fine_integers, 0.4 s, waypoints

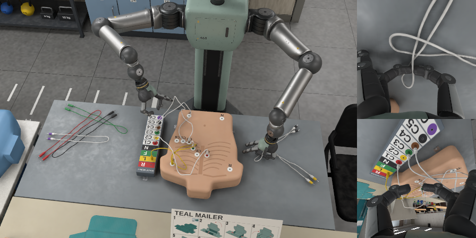R 518 -251 181, 30 40 -87, -78 63 2, 22, tips 0 -21 129, 23 102 129, 0 19 130, -23 100 131. L 602 298 -1, 4 -7 -100, 36 93 -5, 0, tips 0 2 126, 23 -97 134, 0 -13 127, -23 -94 136. Base. Camera 1559 22 1571, -59 -9 -81, -13 99 -2
51772,-25102,18061,-11382,24028,3269,2210,0,-2082,12867,2303,10237,12929,0,1898,13038,-2303,10048,13110,60233,29792,-149,5594,30378,-1005,0,0,162,12605,2303,-9712,13399,0,-1305,12675,-2303,-9433,13602,0,0,0

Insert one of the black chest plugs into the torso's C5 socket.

51748,-25093,18089,-11380,24033,3279,2217,0,-2073,12872,2303,10227,12956,0,1881,13036,-2303,10276,12856,60162,29990,1062,5577,30392,-922,0,0,-595,12099,2303,-8916,13941,0,99,12014,-2303,-8491,14143,23,9,3
